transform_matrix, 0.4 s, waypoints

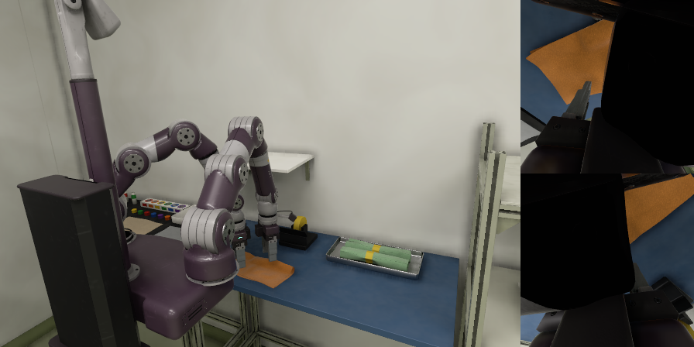R 446 -122 868, -2 1 -100, 67 75 0, 57. L 363 -45 867, 0 0 -100, -66 -75 0, 57. Base. Camera -502 -695 1480, 82 51 -27, 51 -86 -6
right matrix: -0.745 0.667 -0.015 0.446 0.667 0.745 0.012 -0.122 0.019 -0.001 -1.000 0.868; gripper: 0.057
left matrix: 0.754 -0.657 0.003 0.363 -0.657 -0.754 0.000 -0.045 0.002 -0.002 -1.000 0.867; gripper: 0.057
base: 0.000 0.000 0.000

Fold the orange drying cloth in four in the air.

right matrix: -0.902 0.430 -0.038 0.446 0.430 0.903 0.019 -0.105 0.043 0.001 -0.999 0.862; gripper: 0.065
left matrix: 0.907 -0.422 0.008 0.353 -0.422 -0.907 -0.003 -0.058 0.009 -0.001 -1.000 0.861; gripper: 0.065
